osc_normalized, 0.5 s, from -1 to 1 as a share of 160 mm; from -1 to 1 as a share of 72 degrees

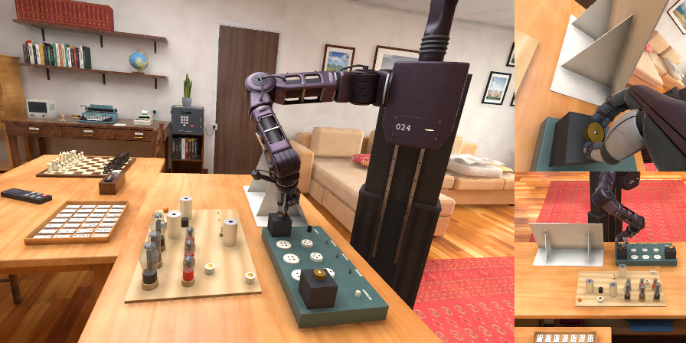R 277 -312 911, 1 1 -100, -98 -19 -1, 26, tips 12 20 105, 20 58 105, 5 59 105, -8 34 55, -18 33 50. Base. Camera 1006 -31 1259, -85 -44 -28, -48 87 8

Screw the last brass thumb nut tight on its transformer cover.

[0.000, 0.000, 0.003, 0.000, 0.003, 0.192, 0.54, 0.003, -0.022, 0.001, -0.005, 0.000, 0.002, 0.000, -0.031, 0.007, 0.000, 0.000, 0.000, 0.000, 0.000, 0.000, 0.000, 0.000, 0.000]
